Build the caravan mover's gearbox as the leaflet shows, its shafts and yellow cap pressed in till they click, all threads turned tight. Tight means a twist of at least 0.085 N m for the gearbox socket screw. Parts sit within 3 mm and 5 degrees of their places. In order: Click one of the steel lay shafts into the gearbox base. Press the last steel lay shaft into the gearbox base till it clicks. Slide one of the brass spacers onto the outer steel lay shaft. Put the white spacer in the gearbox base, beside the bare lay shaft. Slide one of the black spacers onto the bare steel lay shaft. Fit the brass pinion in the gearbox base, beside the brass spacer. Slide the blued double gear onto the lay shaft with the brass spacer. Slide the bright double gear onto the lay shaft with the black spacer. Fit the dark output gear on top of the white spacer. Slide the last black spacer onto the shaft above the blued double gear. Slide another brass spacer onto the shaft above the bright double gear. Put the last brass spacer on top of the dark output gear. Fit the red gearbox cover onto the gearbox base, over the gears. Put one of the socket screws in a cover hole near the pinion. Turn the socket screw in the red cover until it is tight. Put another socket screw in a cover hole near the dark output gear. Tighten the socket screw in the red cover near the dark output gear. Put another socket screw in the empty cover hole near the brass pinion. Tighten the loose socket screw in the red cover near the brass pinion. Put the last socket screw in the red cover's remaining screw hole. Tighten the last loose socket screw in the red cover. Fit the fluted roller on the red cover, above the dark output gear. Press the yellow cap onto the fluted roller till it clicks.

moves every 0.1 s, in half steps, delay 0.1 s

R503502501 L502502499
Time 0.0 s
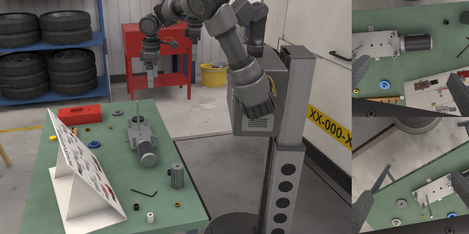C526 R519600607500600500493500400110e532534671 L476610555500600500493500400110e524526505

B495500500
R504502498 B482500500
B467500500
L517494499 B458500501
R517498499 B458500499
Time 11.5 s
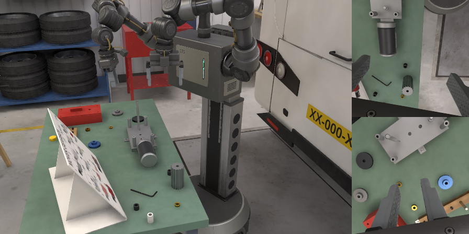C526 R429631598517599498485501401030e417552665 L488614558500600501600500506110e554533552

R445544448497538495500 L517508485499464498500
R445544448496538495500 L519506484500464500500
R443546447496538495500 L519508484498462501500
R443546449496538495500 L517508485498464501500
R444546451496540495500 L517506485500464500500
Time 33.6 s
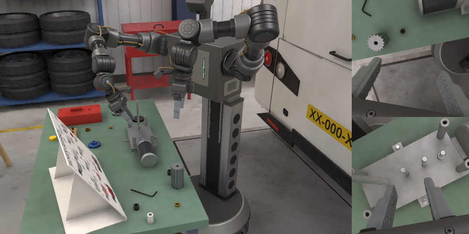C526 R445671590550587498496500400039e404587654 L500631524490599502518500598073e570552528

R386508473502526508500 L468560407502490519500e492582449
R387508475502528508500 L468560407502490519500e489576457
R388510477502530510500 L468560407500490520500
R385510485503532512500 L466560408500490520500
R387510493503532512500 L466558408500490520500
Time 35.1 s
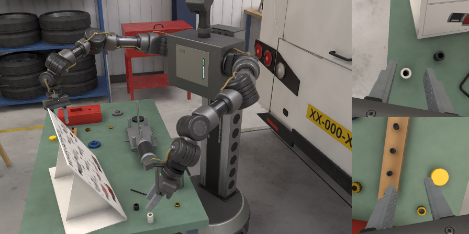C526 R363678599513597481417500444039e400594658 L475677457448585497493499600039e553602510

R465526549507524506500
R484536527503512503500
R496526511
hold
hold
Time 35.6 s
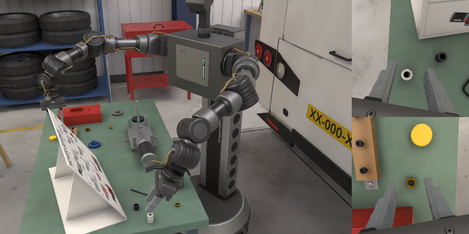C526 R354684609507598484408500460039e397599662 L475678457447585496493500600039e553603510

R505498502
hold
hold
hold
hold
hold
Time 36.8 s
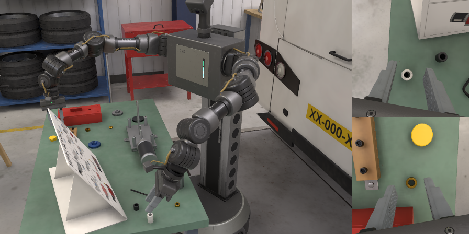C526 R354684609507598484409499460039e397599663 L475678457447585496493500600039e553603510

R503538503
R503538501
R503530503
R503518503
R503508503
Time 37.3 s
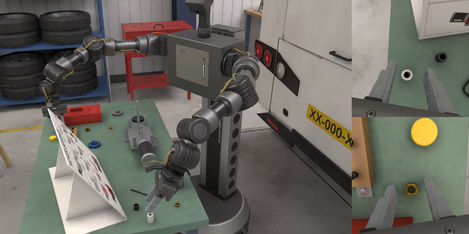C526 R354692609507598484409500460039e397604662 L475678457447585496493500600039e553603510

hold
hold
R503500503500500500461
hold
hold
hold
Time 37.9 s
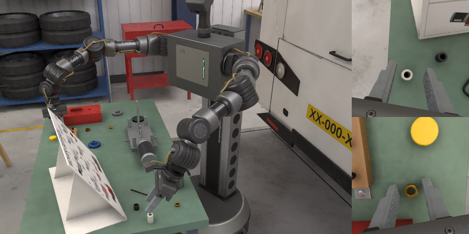C526 R354693609507598484409500460027e397605662 L475678457447585496493500600039e553603510

hold
hold
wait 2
R505484502
R512466501500502500500
R533448496500506500500
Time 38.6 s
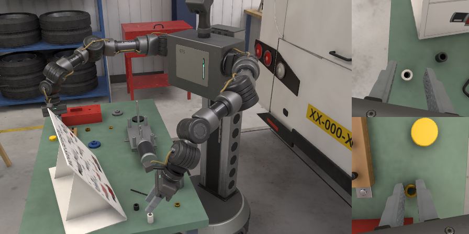C526 R354691609507598484409500460017e397604662 L475678457447585496493500600039e553603510

R558444491502508499500
R582454482502510499500
R598472479500514500500
R605482475499514498500
R605484474499514498500
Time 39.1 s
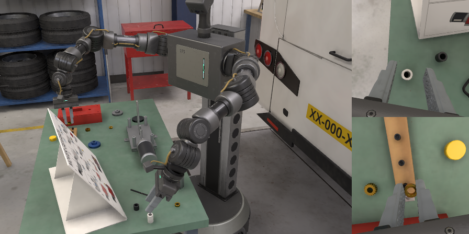C526 R373680604504599484405499469017e395594671 L475678457447585496493500600039e553603510

R605482474501516497500
R605482474502516499500
R605482475500514500500
R604482476500514500500
R604482476499514498500
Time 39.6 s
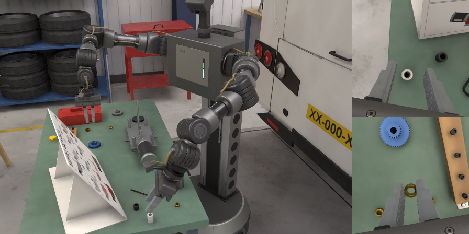C526 R401675597502599483402499482017e396592670 L475678457447585496493500600039e553603510

R605484474499514498500
R605484474502516499500
R605482474502516499500e535470438
R605482475500514500500e543458436
R604482476500514500500e543468436
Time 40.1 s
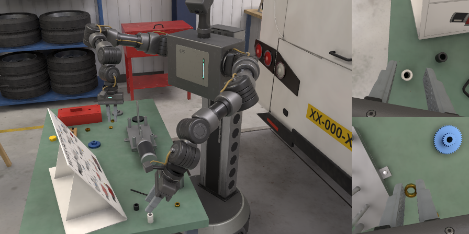C526 R428670590500599483400500496017e402587657 L475678457447585496493500600039e553603510

R602482477500516500500e546480432
R601486475499516498500
R593504477499514498500
R579526481500510500500
R550540490500506500500
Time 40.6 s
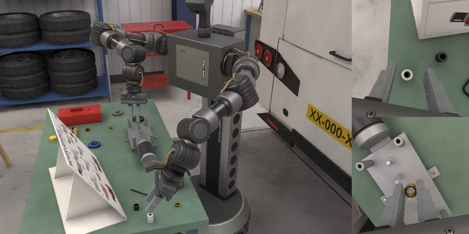C526 R454668584498599483400500509017e415581640 L475678457447585496493500600039e553603510

R521540497
R504524500
hold
hold
R502500504
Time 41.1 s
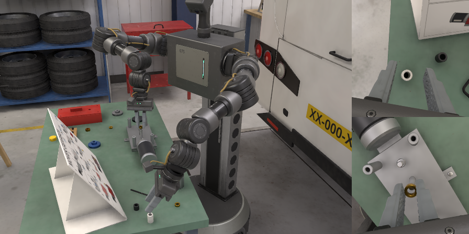C526 R458674582498599483401500511017e418586634 L475678457447585496493500600039e553603510

hold
hold
hold
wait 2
R500500500
hold
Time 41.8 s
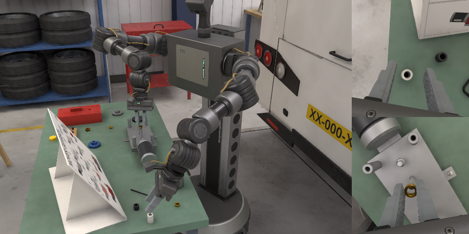C526 R458674583498599483401500511017e418586634 L475678457447585496493500600039e553603510

hold
hold
R502508504
R502516504
R502518504
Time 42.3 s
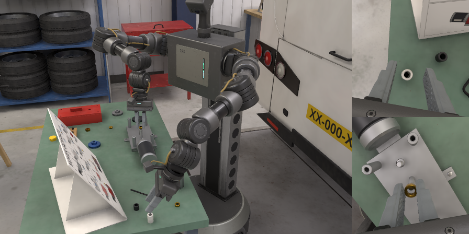C526 R458675583498599483401500511017e418587634 L475678457447585496493500600039e553603510

R503520501
R503530501
R501538502
R501542502
R501544502
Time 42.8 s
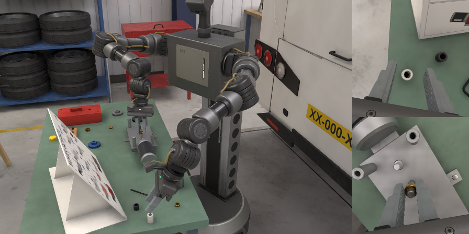C526 R458683583498599483401500511017e418592632 L475678457447585496493500600039e553603510

R501534502
R502522504
hold
hold
R501502502
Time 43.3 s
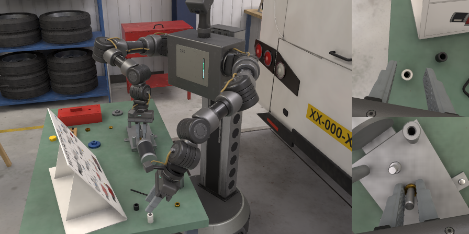C526 R458689583498599483401500511017e417598631 L475678457447585496493500600039e553603510

hold
R501502502500502500510
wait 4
R503500501
hold
hold
hold
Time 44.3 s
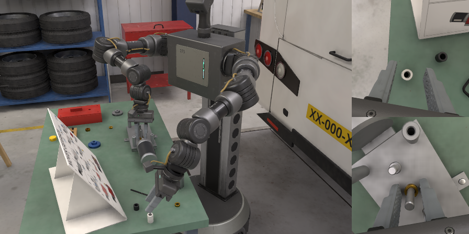C526 R458689583498599483401500512027e417598631 L475678457447585496493500600039e553603510

R501484502 L503514503
R501464502 L503530503
R499442503e504452509 L504540505
R495426504 L503542505
R481416511 L502534504
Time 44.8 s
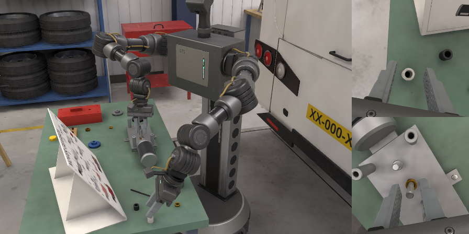C526 R458680583498599483401500511027e417592632 L475684457447585497493500600039e553606510

R465420520e484438547 L502522504498500501461
R440438532e469448565 L502510504
R420460541
R412474552 L502500504500500500500
R413480560
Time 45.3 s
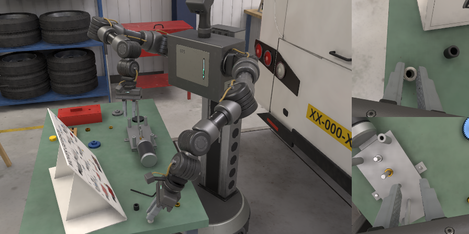C526 R443663590498598483401500512027e411577647 L476688457447585496493500600018e552610510

R419482568
R426482574
R435482579e471494595
R438482584
R445482590e484488600
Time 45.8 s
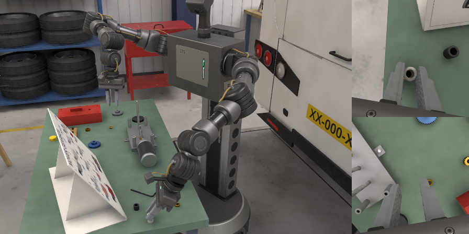C526 R422658609498598483401500512027e400576673 L475689457447585496493500600018e552610510

R449482594e492484603
R456484595e497492603
R461484597e499506602 L503500503
R464488594e502512598
R469496589e511504590
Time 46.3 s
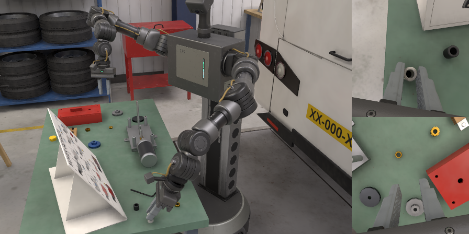C526 R409653633498598482401500512027e398574702 L475689457447585496493500600018e552610510

R480512562e507506554
R492524530e499512518
R497520508
R500510500
hold
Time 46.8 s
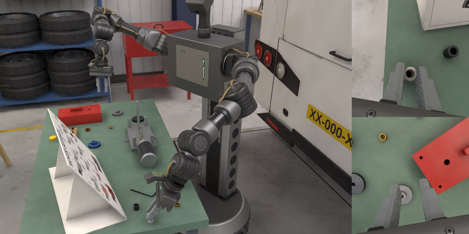C526 R405656644498599483401500512027e399576717 L475689457447585496493500600018e552610510

R503500503500498500500
hold
hold
L499490516
L496480535
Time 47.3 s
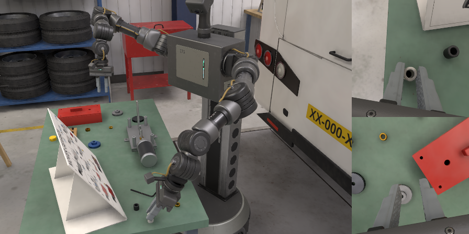C526 R405656644498599483401500511027e399576717 L475689457447585496493500600018e552610510

L494472562
L490470584
L488468598
L486468603e520470500
L485466606e510466502
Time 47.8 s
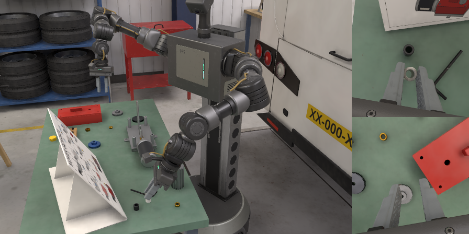C526 R405656644498599483401500511027e399576717 L472681477447584496493501600018e563603509

L487466605e503472503
L487466605
L485466606
L484466604
L485466606
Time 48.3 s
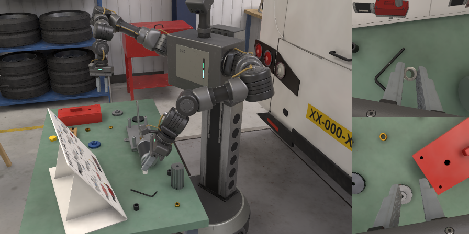C526 R405656644498599483401500511027e399576716 L468671504447584496493500600018e566595509

L485466606
L485466606
L484466604e449462519
L484466604
L486468603
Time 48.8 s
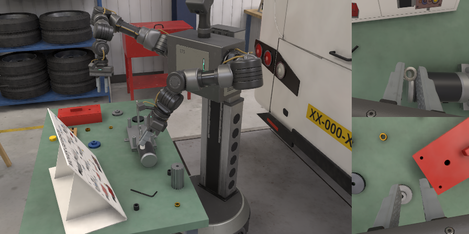C526 R405656644498599483401500511027e399576716 L464662532447584496493500600018e558586512

L485466606
L484466604
L484466604
L487468605e428452553
L485466606e429448561
